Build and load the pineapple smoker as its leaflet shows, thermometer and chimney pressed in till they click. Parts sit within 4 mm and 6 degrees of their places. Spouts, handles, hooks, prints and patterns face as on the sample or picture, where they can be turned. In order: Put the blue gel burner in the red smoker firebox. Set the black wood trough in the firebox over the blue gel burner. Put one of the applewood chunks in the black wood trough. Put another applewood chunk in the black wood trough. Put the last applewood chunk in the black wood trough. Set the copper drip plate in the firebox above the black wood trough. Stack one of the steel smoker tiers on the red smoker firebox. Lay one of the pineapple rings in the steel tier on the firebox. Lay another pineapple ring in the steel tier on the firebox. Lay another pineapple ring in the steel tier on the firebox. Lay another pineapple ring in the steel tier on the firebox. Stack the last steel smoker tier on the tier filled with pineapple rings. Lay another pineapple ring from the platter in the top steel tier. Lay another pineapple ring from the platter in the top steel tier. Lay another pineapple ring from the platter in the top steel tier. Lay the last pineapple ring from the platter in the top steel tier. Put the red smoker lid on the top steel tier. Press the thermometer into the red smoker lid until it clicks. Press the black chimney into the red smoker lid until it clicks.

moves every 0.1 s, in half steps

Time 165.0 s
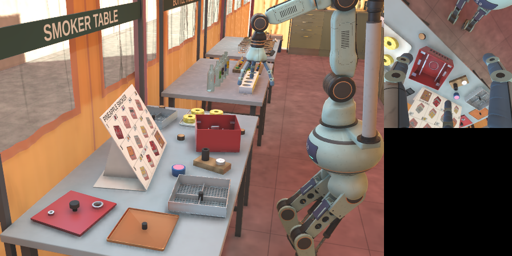C522 R567619685501600500500500400142t500418647i571541647m429541647e649528678

hold
B503498498
B512494493
B523487486
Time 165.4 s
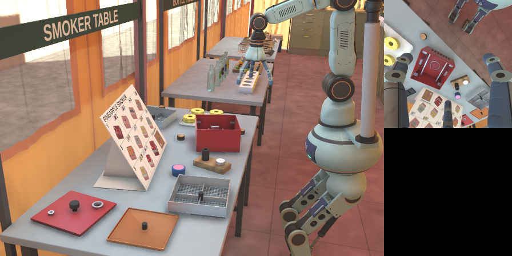C522 R565618688500600500498500400142t500418647i571541647m429541647e647528679

B534481479
B543476473
B550472470
B554469467
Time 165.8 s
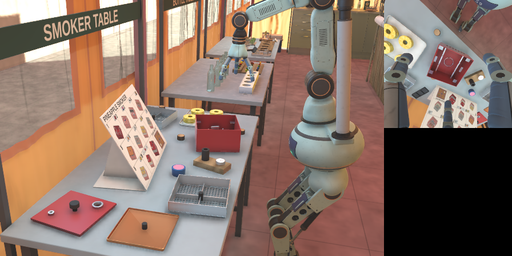C522 R546619706500600500490500401142t500418647i571541647m429541647e630528690

B555468466
B554469466
B550472469
B544475473
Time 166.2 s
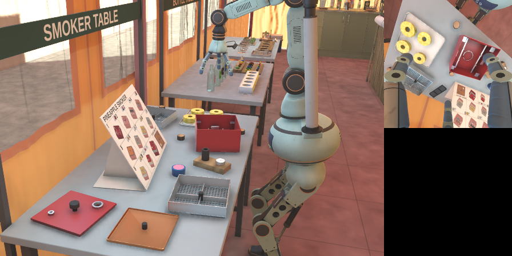C522 R527619731501600500480500402142t500418647i571541647m429541647e608528706

B535480478
B525486484
B514492491
hold
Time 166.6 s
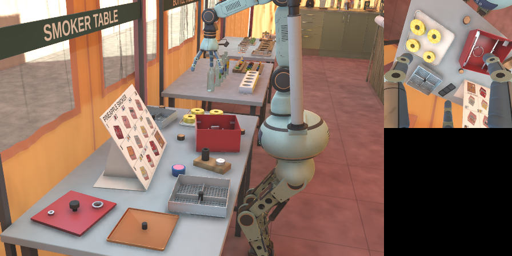C522 R519619742501600499476500403142t500418647i571541647m429541647e598528715

hold
hold
hold
hold
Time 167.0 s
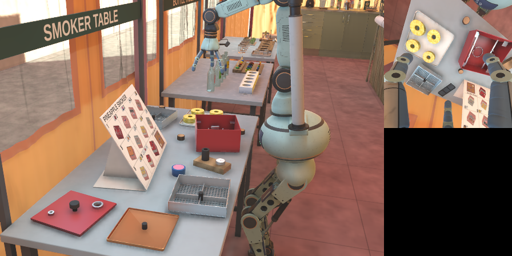C522 R520619741501600500476500403142t500418647i571541647m429541647e598528715

hold
hold
R494510477500504500500t500504500i496498500m504498500
R486522451500510500500t500512500i490494500m510494500
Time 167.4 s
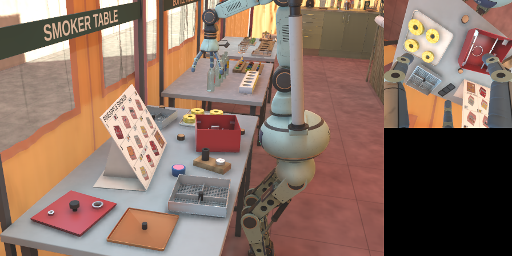C522 R519620738501600500474500403141t500421647i568539647m432539647e598528715

R479532425500516500500i490494500m510494500
R474540407500522500500t500510499i491495499m509495499
R471546395498528499500t500506500i491495500m509495500
R470546392497532501500t500505500i490495500m510495500
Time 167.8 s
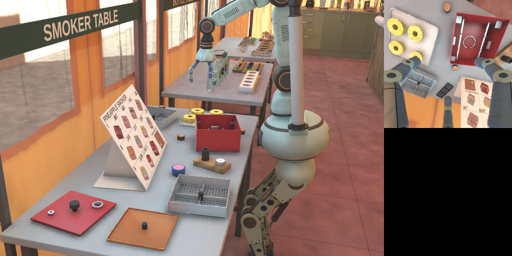C522 R513629718501600500457501410113t500434647i555532647m445532647e593529716

R470548392499534502500t500505500i490494500m510494500
R469548389499536502500t500507500i492495500m508495500
R469548389497538501500t500508500i496498500m504498500
R469548389497540501500t500508500i498499500m502499500
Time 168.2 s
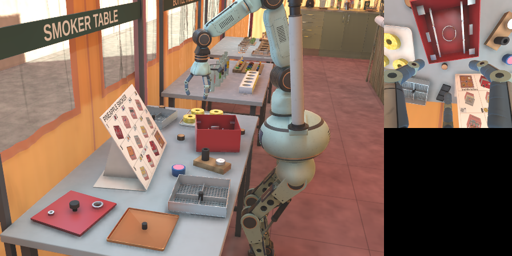C522 R507639694501600501434501425094t500442647i547527647m453527647e581532713

R470548392497540501500t500499500i496498500m504498500
R469548389497540501500t500507500i484491498m516491498
R469548391497542501500t500503500i500499500m501500500
R469550391497542501500t500508500i495497500m505497500
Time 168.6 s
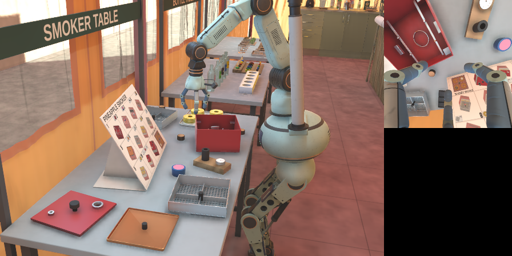C522 R501650671501600501415501448080t500448647i540523646m461523646e567538704

R469550389497542501500t500500499i508504501m492504501
R469548391497540501500t500499500i505503500
R469548389499538502500
R469548389499538502500
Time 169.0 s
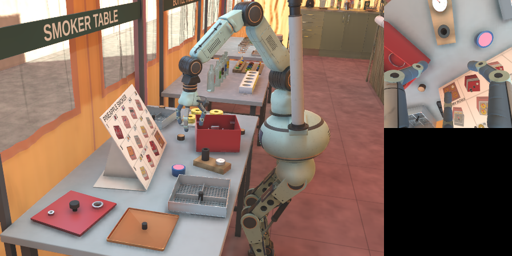C522 R494660647501600501403501475088t500447647i545526647m455526647e555548690

R469548389497536501500
R468548393497534501500
R470550397497532501500
R472552406499526502500
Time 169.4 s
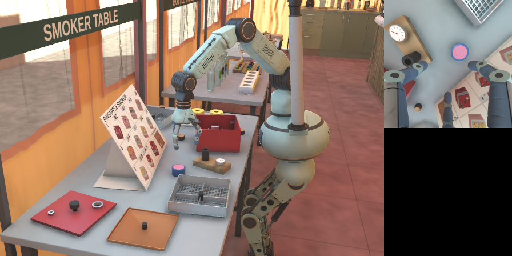C522 R488671624501600501400501499089t500447647i545526647m455526647e546562675

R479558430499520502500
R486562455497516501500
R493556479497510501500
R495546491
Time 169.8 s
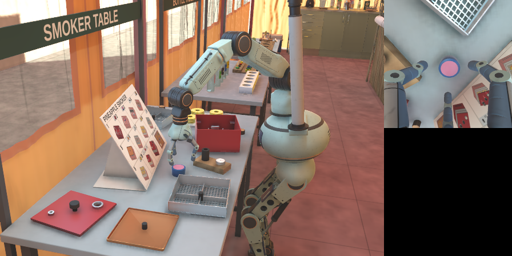C522 R486683616501600500400501509089t500447647i545526647m455526647e541575666

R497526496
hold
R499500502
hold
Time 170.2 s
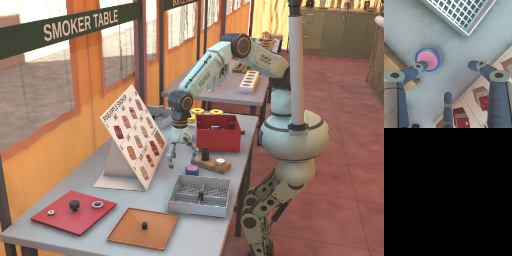C522 R485685616500600500400500509089t500447647i545526647m455526647e540577666

hold
hold
hold
R519496498
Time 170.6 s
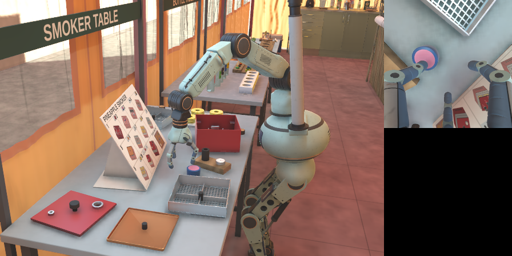C522 R486685616500600500400500509089t500447647i545526647m455526647e540577666

R538494496
R547496494
R549500495500502500500
R542504496
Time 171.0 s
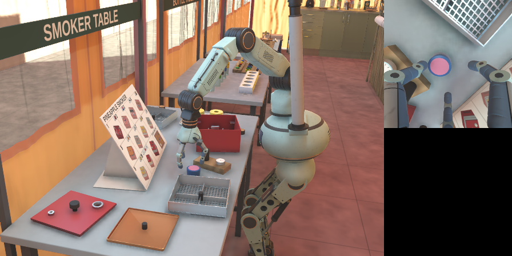C522 R496684614500600500400500510089t500447647i545526647m455526647e544571666

R532506498
R519504498
hold
hold
hold
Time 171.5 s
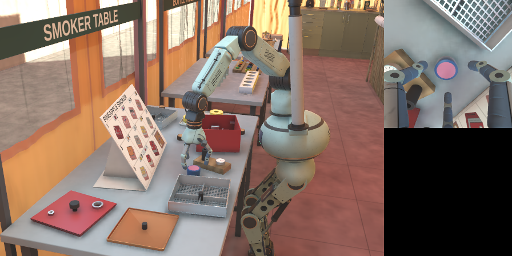C522 R499685614500600500400500510089t500447647i545526647m455526647e546569665

hold
R504516500t500505500i496498500m504498500
R509530500
R507532499502498501500t500505500i496498500
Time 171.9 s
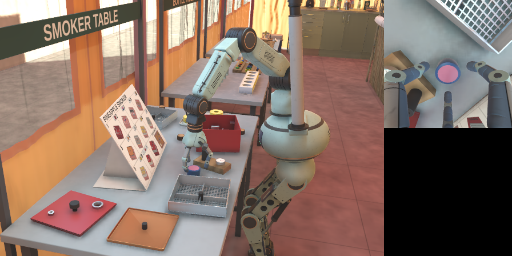C522 R500688614500600500400500510083t500451647i543525647m457525647e545571664

R503528499t500505500i496498500m504498500
R500520500500500500500t500505500i496498500m504498500
R500510500t500505500i496497500m504497500
Rt500505500i496497500m504497500
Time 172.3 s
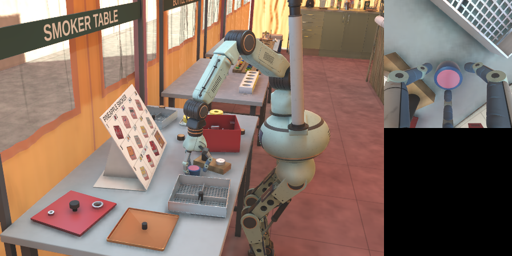C522 R500693614500600501400500509071t500457647i538522647m462522647e545573663

Rt500505500i496497500m505497500
Rt500505500i495498500m505497500
Rt500506500i495498500m505497500
Rt500506500i495498500m505497500
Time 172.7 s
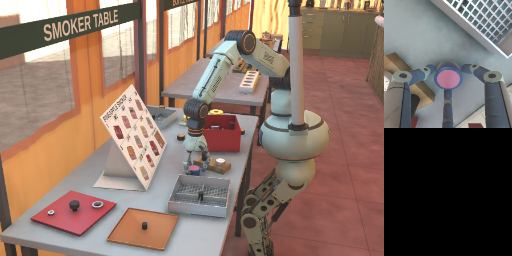C522 R501693614500600501400500509059t500464647i533519647m467519647e545573663

Rt500506500i495497500m506497500
Rt500506500i495497500m506497500
Rt500501500i499499500m502499499
Rt500506498i493496498m508495497
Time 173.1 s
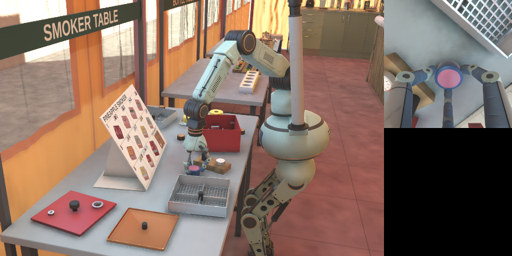C522 R500692614500600500400500509054t500467647i531518647m469518647e545573663

Rt500511496i486492495m514491494
Rt500515495i482490493m518489493
Rt500514495
R500498500
R500492500
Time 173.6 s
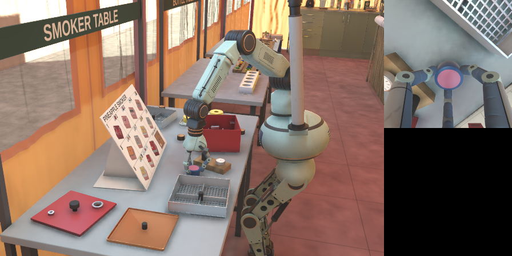C522 R500692614500600501400500509051t500469646i530518646m470517646e545573663

R499484502i483490494
R502468505500504500500
R504448511500510500500
R509424522500516500500
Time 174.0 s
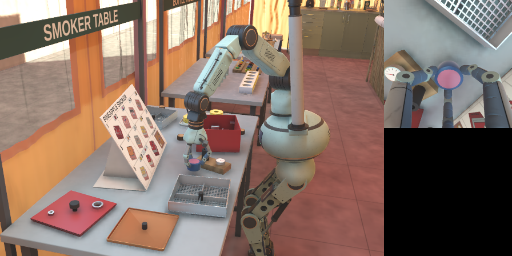C522 R501684616500600500401500514051t500469646i530518646m470517646e547568666

R516412539500522500500
R526420566500530500500
R534436590501534498500
R539452603501538498500
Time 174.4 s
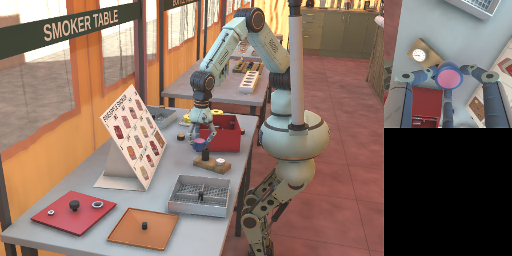C522 R507667632500600500407500536051t500469646i530518646m470517646e554553678

R539462608501540498500
R540466609501540498500
R540466609501540498500
R541474611501540498500
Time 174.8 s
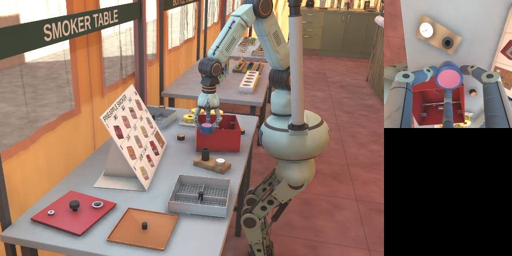C522 R516660655500600499422500562051t500469646i530518646m470517646e565540694

R541484611501540498500
R543492612503538499500
R540498609503532499500
R535504597503526499500
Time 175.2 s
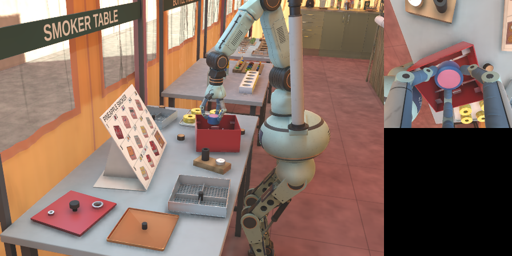C522 R525659679500600499441500581051t500469646i530518646m470517646e576533707

R529508581503520499500
R524510565501514498500
R519510552500510500500
R511508532
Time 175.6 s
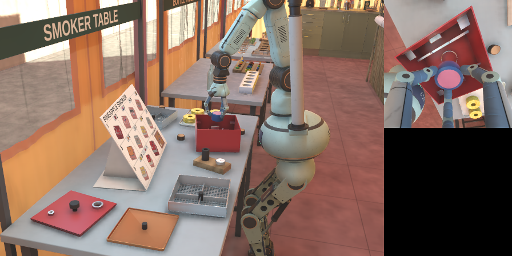C522 R530661692500600499449501586051t500469646i530518646m470517646e582531712

R505504513
R500502504503500499500
hold
hold
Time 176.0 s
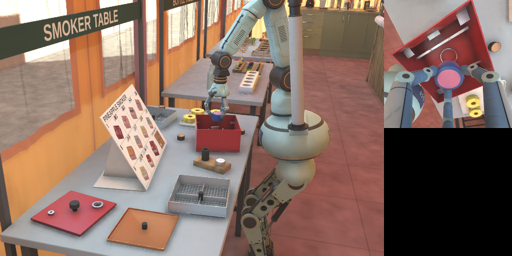C522 R530661693500600500449500586051t500469646i530518646m470517646e582531712

hold
hold
R496518498
R495538497
R495556497
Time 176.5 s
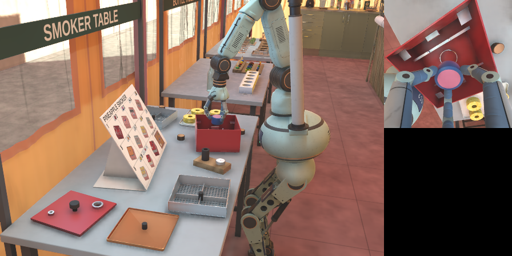C522 R529667692501600500449500586051t500469646i530518646m470517646e578533711

R498568499
R500572500
R500570500
R500562500
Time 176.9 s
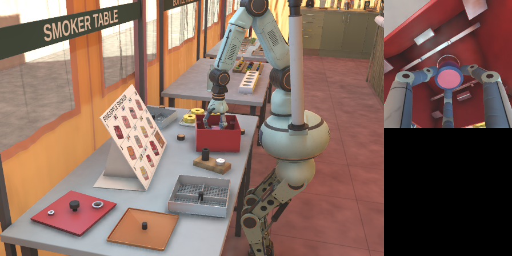C522 R529682692501600500449500586051t500469646i530518646m470517646e563539707

R500550500
R500538500
R501528498
R500516500
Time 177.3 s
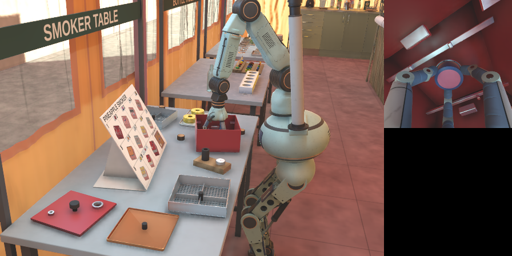C522 R529690692501600500449500586051t500469646i529518646m470517646e555545705

R500506500
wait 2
R500502500t500510497i487492496m513493496
Rt500503499i495497499m505497499
Rt500499500i501501500m499500500
R500498500t500497500i503502500m497501500
R500492500t500495500i504502500m496502500
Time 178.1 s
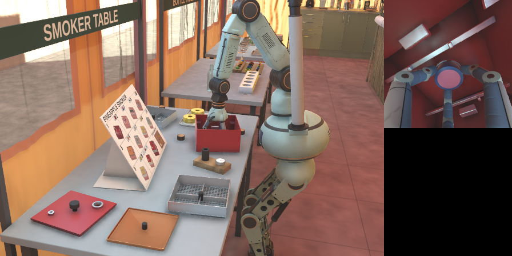C522 R529690692500600500449500586055t500467646i531519647m468518647e554545704

R500484500t500489500i508504500m492505500
R500464500t500491500i505502500m495503500
R500442500t500495500
R500414500
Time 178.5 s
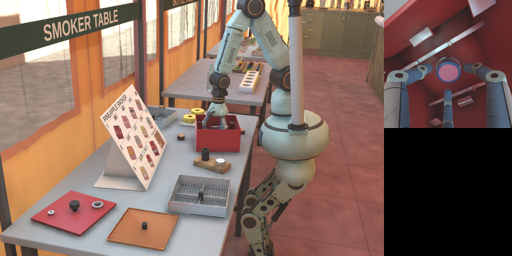C522 R529682692500600500449500586070t500457646i537522647m463521647e562540706

R496398503
R472408513500508500500
R440430522500518500500
R407462530500526500500
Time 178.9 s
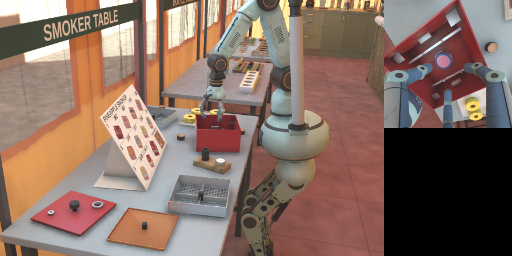C522 R523663695500600500455500589070t500457646i537522647m463521647e576533711

R389488537500532500500
R381500542501538498500
R381502542500542500500
R384506541501544503500
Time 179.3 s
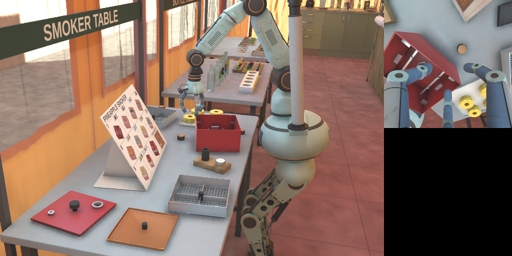C522 R498662703501600500480501598070t500457646i537522647m463521647e561540712

R385514540501544503500
R388526539502546501500
R390538538502546501500
R388544539501546503500
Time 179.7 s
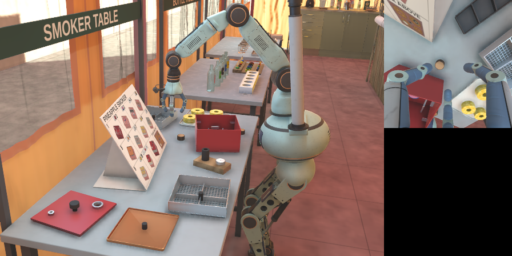C522 R474667711501600500514500599070t500457646i537522647m463521647e544553714

R390544538501542503500
R396544536499538502500
R401542534499534502500
R412536530501528503500
